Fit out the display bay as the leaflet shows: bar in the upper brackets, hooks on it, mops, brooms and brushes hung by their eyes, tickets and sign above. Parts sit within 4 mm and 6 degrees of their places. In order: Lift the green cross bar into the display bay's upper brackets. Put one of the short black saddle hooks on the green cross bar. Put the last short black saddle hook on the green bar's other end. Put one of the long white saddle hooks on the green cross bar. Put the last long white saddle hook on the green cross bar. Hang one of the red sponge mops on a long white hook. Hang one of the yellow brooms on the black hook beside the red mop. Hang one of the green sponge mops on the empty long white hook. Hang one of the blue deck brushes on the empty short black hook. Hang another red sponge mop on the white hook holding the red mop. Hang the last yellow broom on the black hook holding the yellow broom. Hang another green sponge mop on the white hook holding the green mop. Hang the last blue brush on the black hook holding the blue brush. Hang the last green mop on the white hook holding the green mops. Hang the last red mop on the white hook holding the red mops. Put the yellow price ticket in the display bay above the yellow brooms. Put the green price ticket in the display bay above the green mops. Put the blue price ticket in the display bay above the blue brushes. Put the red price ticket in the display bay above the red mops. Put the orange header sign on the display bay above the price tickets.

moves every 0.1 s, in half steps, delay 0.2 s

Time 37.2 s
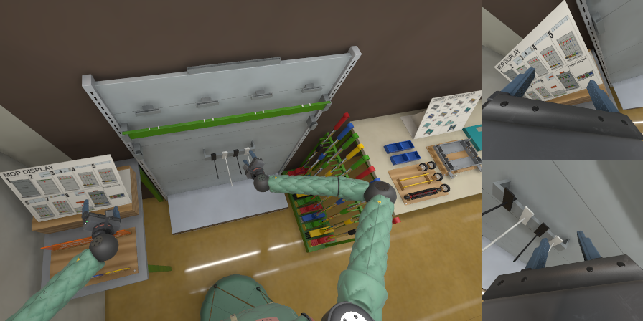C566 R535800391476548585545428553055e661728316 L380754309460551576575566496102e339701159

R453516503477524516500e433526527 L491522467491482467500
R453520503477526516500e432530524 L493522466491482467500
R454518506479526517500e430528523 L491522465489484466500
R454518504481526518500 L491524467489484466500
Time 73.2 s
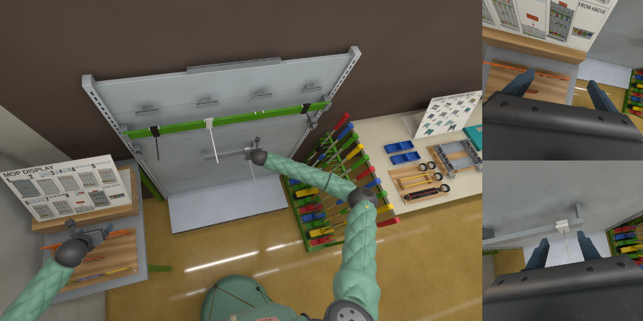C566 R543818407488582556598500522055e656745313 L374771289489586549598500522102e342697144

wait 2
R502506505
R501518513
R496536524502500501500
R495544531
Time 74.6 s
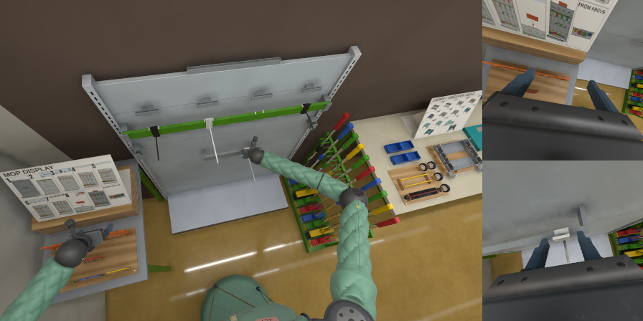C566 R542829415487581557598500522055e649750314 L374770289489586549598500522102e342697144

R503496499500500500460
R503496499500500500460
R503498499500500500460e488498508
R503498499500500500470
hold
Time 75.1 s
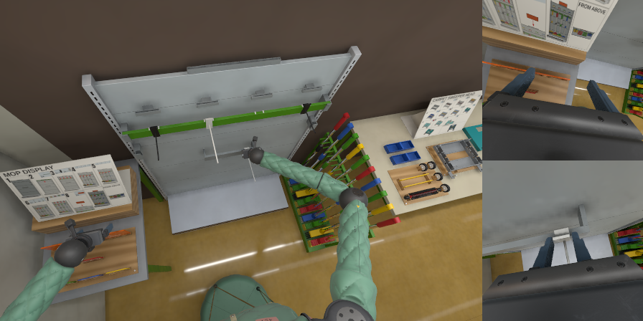C566 R542829416487581557598500522030e649750314 L374771289489586549598500522102e342697144

hold
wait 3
R503482499
R503464497
R502432496
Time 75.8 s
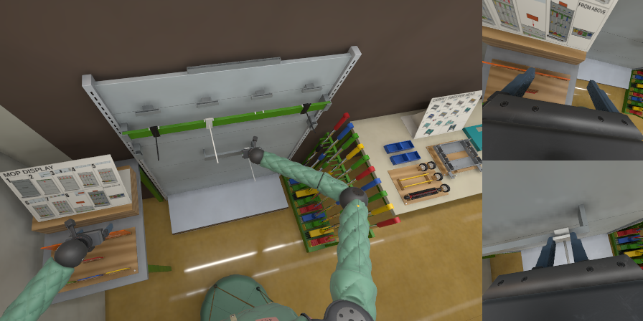C566 R542829416488581557598500522029e649749314 L374771289489586549598500522102e342697144

R503408493e510464511
R507394479e521456507
R513396466e528458502
R515398461e529462500
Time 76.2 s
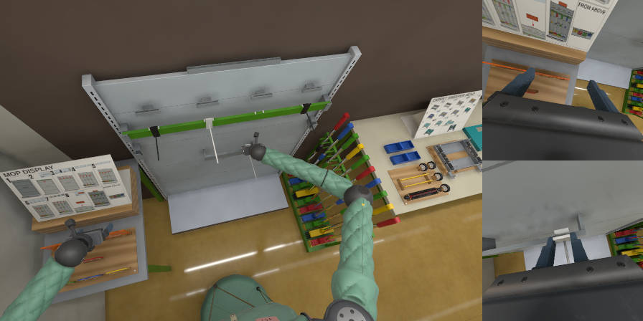C566 R542812414487581557598500522029e654742315 L374771290489586549598500522102e342697144

R517392466e529460500
R516392474e522462501
R512390483e515458505
R513390491e510460507
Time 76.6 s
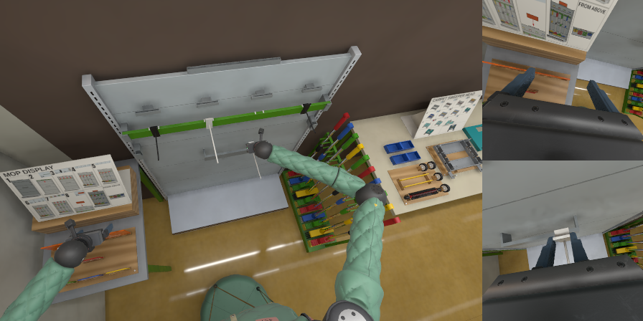C566 R545791407487581557598500522029e662733314 L374770289489586549598500522102e342697144

R511386496e507456510
R512388499
R511390500
R508388501
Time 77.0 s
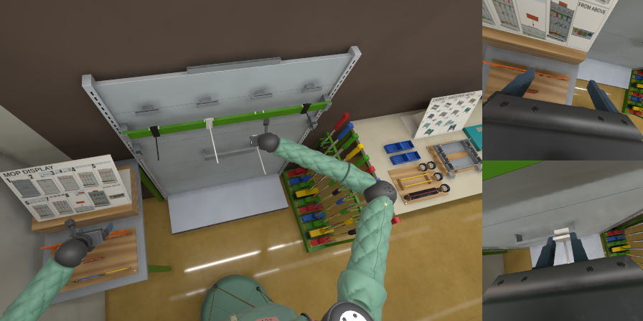C566 R547768406487581557598500522029e666724314 L374771289489586549598500522102e342697144

R505388502e492462514
R505388504e488456517
R504390506e483456519
R503394508e481462518
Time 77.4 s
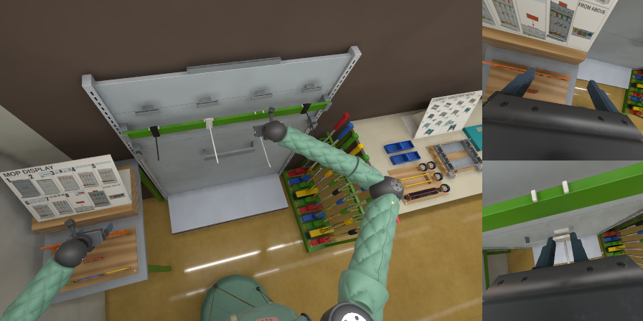C566 R548746406487581557598500522029e666715316 L374771289489586549598500522102e342697144

R500402509e479470517
R501422507e480478515
R502446505e484482512
R504468502
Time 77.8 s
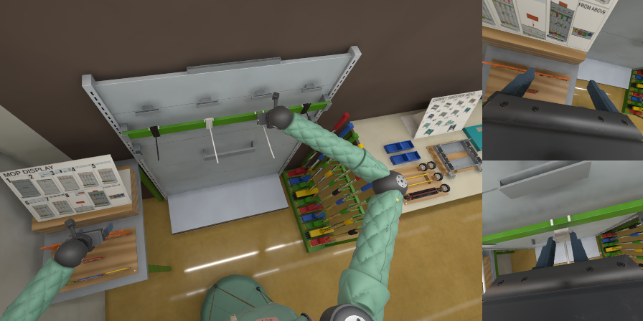C566 R547726408487581557598500522029e664708318 L374771289489586549598500522102e342697144

R503482499
R503494497
hold
hold
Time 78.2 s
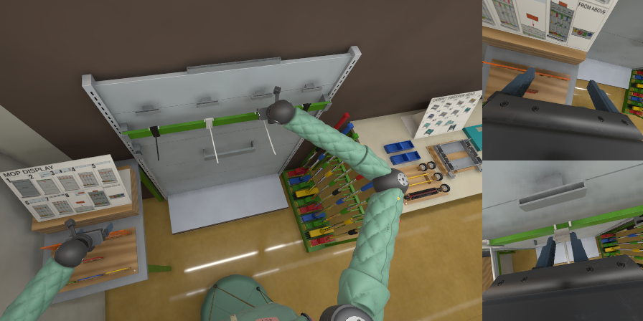C566 R547722409487581557598500522029e663706319 L374771289489586549598500522102e342697144

hold
R502494510
R498492523497500501500
R494494532
R494500532
R496508523
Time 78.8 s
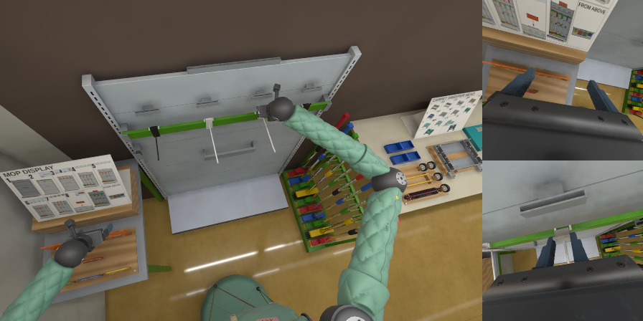C566 R547722413487582556598500522029e661706321 L374770289489586549598500522102e342697144

R502518510
R503528499
R503534497
R503538497
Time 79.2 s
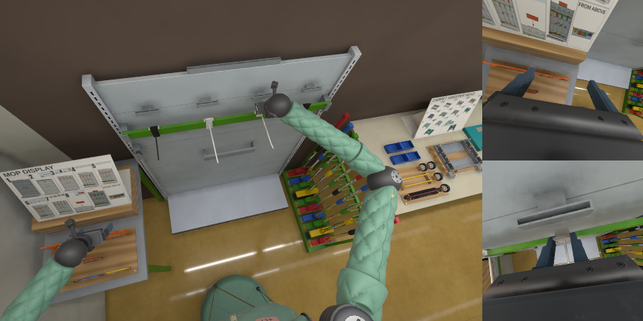C566 R546725417487582556598500522029e659707321 L374771290489586549598500522102e342697144

R503536497
R503524497e489508506
R503510497
hold
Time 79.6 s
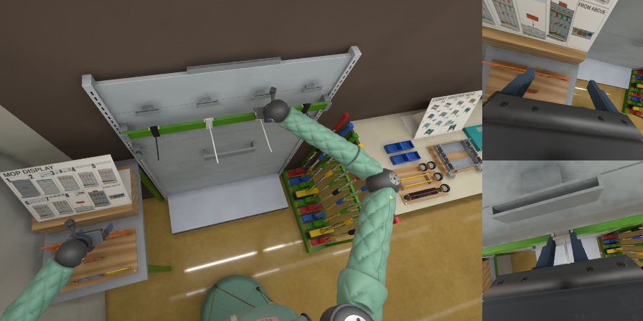C566 R546733417487582556598500522029e659711321 L374771289489586549598500522102e342697144

hold
hold
R503498499500500500526
hold
hold
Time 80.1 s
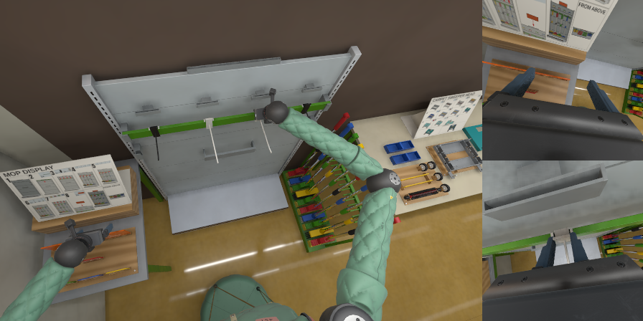C566 R546734416487582556598500522029e660711320 L374771289489586549598500522102e342697144

hold
hold
hold
R504494495
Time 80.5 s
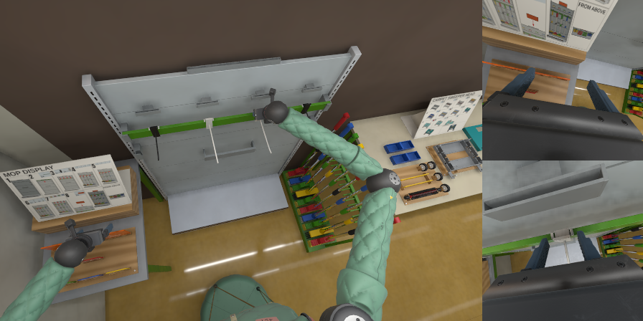C566 R546734417487582556598500522055e660711320 L374771289489586549598500522102e342697144

R506484487
R509470480
R519456467
R531450459
R558466458
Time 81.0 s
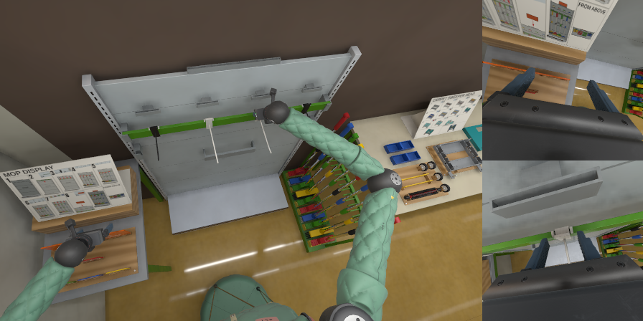C566 R546732415487582556598500522055e661710320 L374771290489586549598500522102e342697144

R582488464e559494461
R601502466e574494448
R609506468e577498440
R611510467e574498437
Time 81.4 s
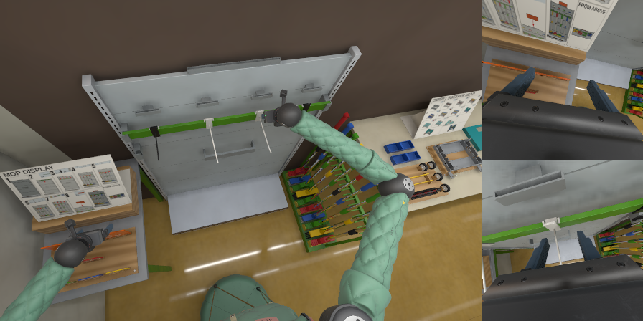C566 R557725407487582556598500522055e671707313 L374771289489586549598500522102e342697144

R611508467
R610508466
R608510465
R607508467
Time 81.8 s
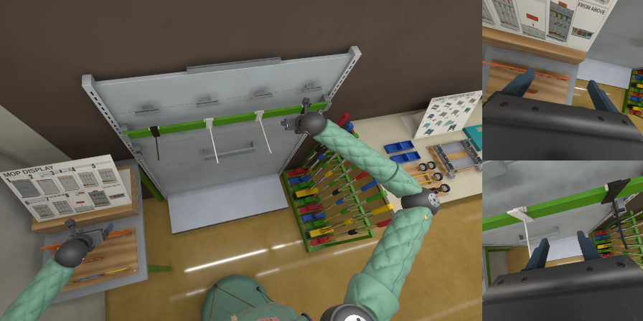C566 R582727399487582556598500522055e693705293 L374770289489586549598500522102e342697144

R613508468
R610510466
R612510465
R609510463
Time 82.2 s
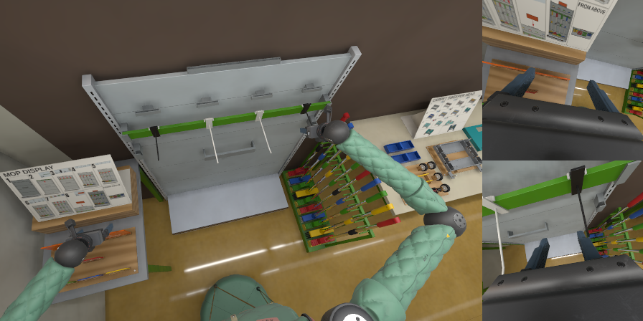C566 R604730391487582556598500522055e707702275 L374770289489586549598500522102e341697144

R605510462
R607514458498500499500
R602514454
R601518451498500499500
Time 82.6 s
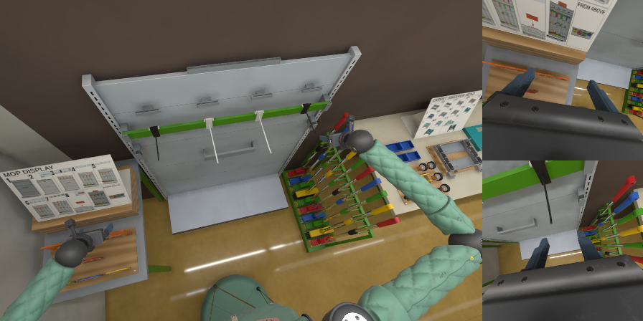C566 R627732384487582556598500522055e717696254 L374770289489586549598500522102e341697145

R596520447498500499505
R597526440e525476410
R591526438496500498500e518476416
R588528436e515476417
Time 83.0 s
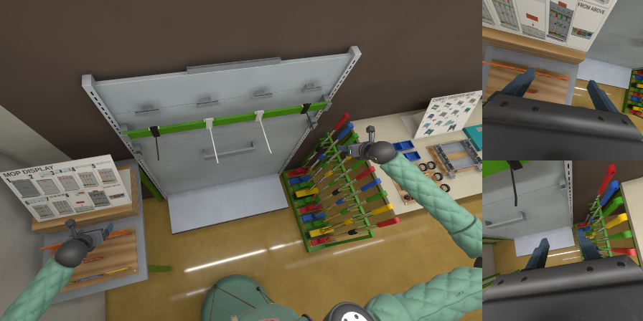C566 R645736374488582555598500522055e722690238 L374770290489586549598500522102e341697145

R583532432496500500500e510470419
R583532428496500500500e507466416
R578538423495500498500e504470418
R572534423496500498500e500476426
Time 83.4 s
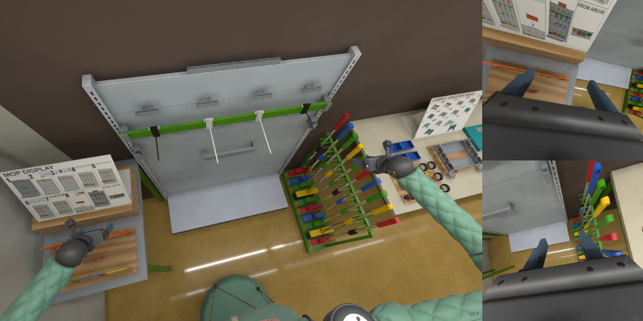C566 R664743361488584554598500522060e725684218 L374770290489586549598500522102e341697145

R572540418494500499500
R574540419494500499500
R571542420
R571540420495500498500e492478431
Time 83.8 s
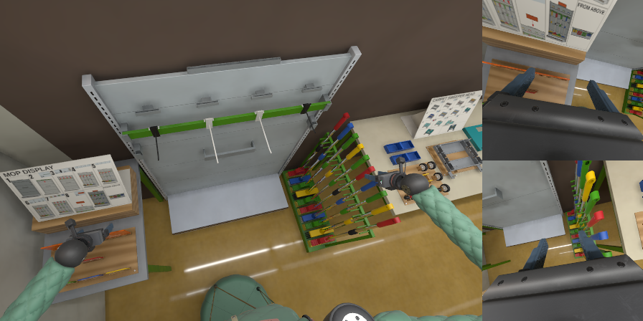C566 R680751345488585551598500522060e725677200 L374770290489586549598500522102e341697145

R569538419495500498500e490484434
R569538419494500499500e489486442
R571538420494500499500e489484442
R571540420e487488446
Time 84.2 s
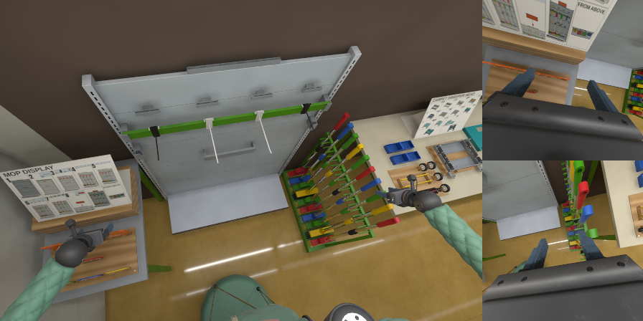C566 R696762326489588547598500522060e722671181 L374770289489586549598500522102e341697145

R572542418495500498500e487492446
R568538421495500498500
R565536424495500498500
R552530438
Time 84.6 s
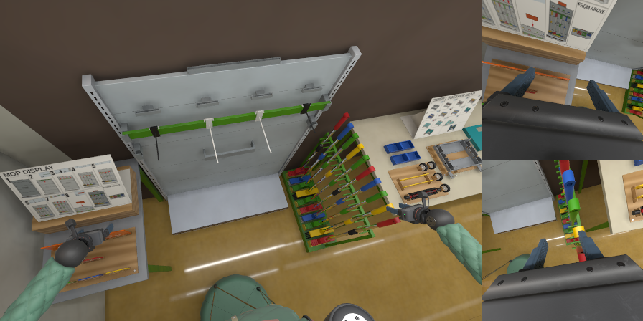C566 R711770309490589544598500522060e719669169 L374770289489586549598500522102e341697146

R538522455498500499500
R523510473
R511504485498500499500
hold
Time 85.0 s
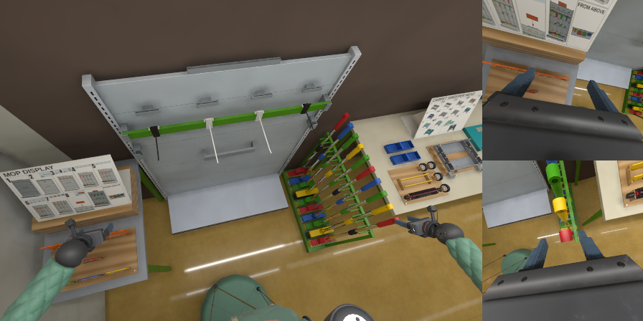C566 R721777298490590542597500522060e717669163 L374770289489586549598500522102e341697146

hold
hold
hold
hold
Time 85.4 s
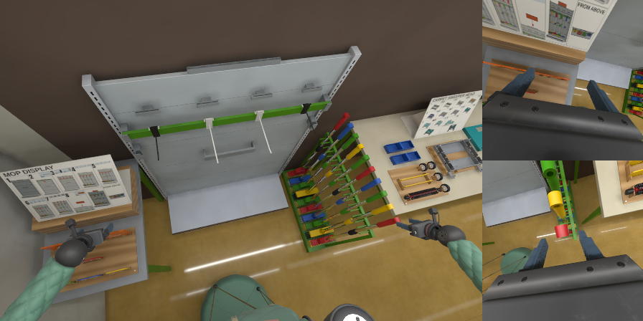C566 R721777297491591541597500522060e717669163 L374770290489586549598500522102e341697146

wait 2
R497498497
R495498496
hold
R499496497
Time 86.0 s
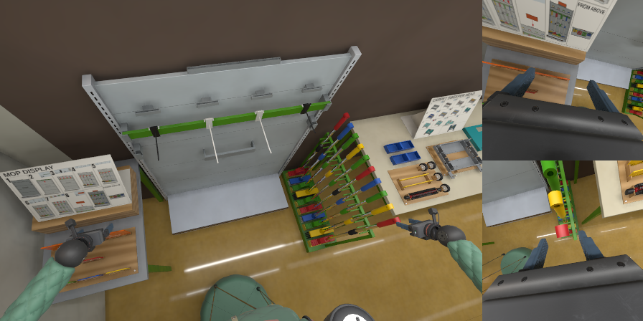C566 R721777296491591541598500522060e717669163 L374770290489586549598500522102e341697146

hold
R500502500
R498514505
R494530513e511514529
R492552523e517524545
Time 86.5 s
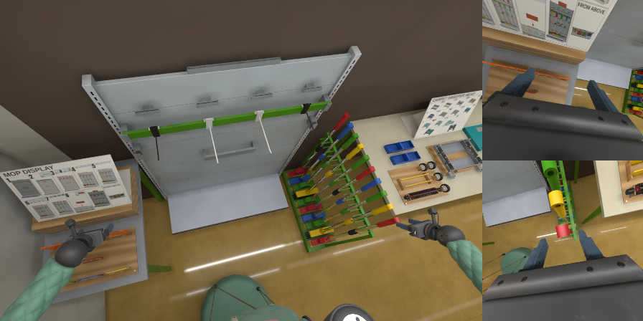C566 R721778297491591541597500522060e717669164 L374770289489586549598500522102e341697146

R492560527
R494554524
R496534514
R498516505
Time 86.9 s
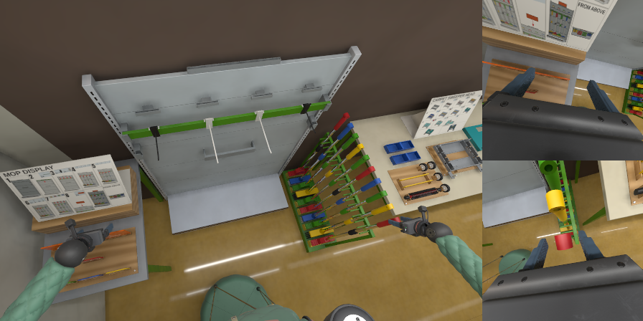C566 R719789302490591541597500522060e720673171 L374770290489586549598500522102e341697146

hold
R499496497
R499496497500500500460
R499498497500500500460
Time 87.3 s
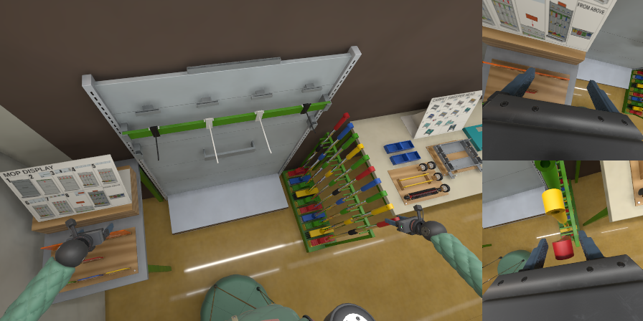C566 R719792304491591541598500522060e722674175 L374770289489586549598500522102e341697146

R499498497500500500460
R501498498500500500461
hold
hold
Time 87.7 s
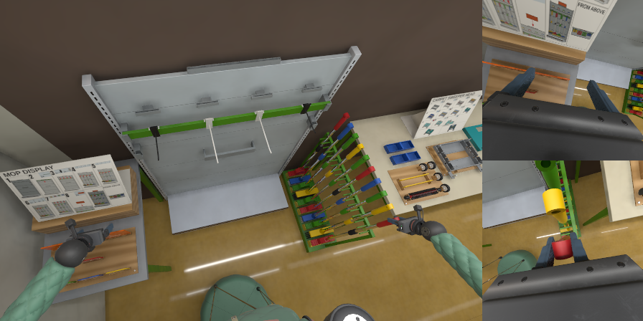C566 R719793304490591541597500522030e722674175 L374770290489586549598500522102e341697146

hold
hold
R498486499500500500506
R496474498
R493456497
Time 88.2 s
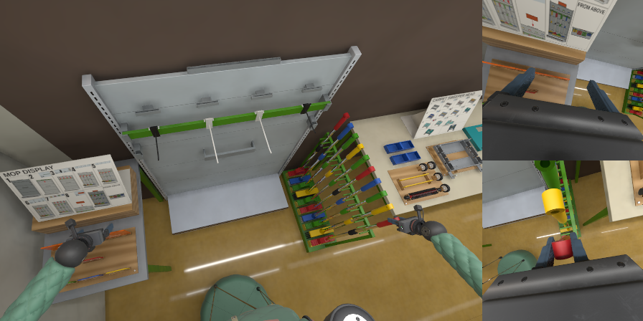C566 R719792304490591541597500522030e721674175 L374770290489586549598500522102e341697146

R485444493e492488474
R470444489e491484476
R450454484e491482481
R426460480e491478485
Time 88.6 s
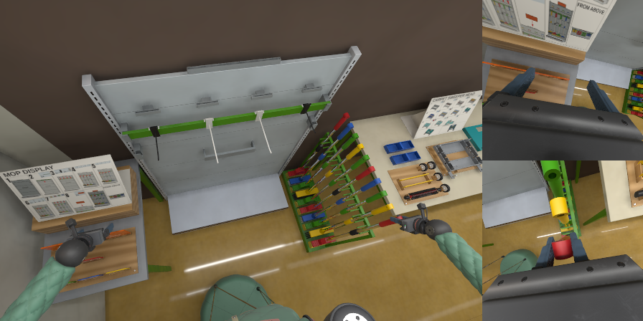C566 R717784303491591541598500522030e720672172 L375770290489586549598500522102e341697146

R409462479e491478485
R404450485e492478488
R403438492e493482492
R406430499e495486496
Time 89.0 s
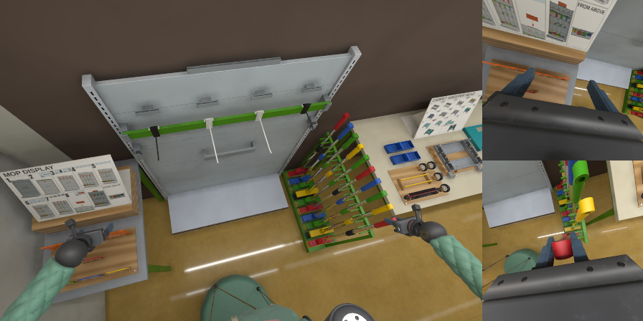C566 R702777300491591541598499522030e718667168 L374770290489586549598500522102e341697146

R407432507e499494506
R407436522e507504527
R408446540e516514551
R411460557e522528582
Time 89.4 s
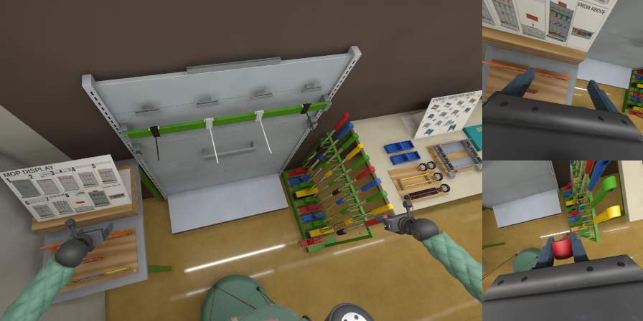C566 R679762302491591541598500522030e718664169 L374770289489586549598500522102e341697146

R412470568e525534601
R415476576e524540612
R417480577e518542620
R419480578e515548623
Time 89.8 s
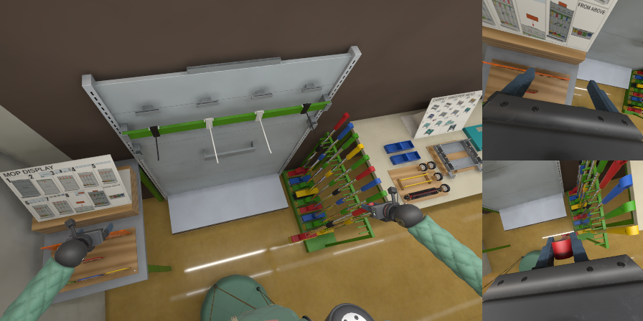C566 R662756316491591541598500522030e723670187 L374771290489586549598500522102e341697146

R418480575e510554625
R415480576
R416480574
R412482568
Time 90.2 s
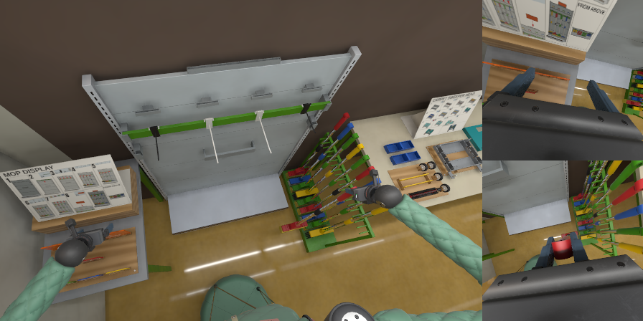C566 R645753334491591541598500522030e725680213 L374770290489586549598500522102e341697145

R409482562
R401484554
R397484548
R396484537
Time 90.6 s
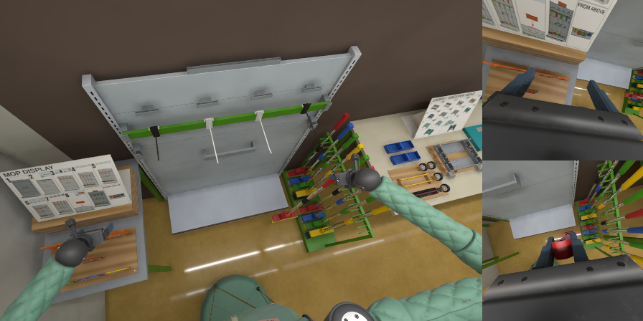C566 R628751347491591541598500522030e723687232 L374770290489586549598500522102e341697145

R392486526
R388488515
R385490507
R387492498
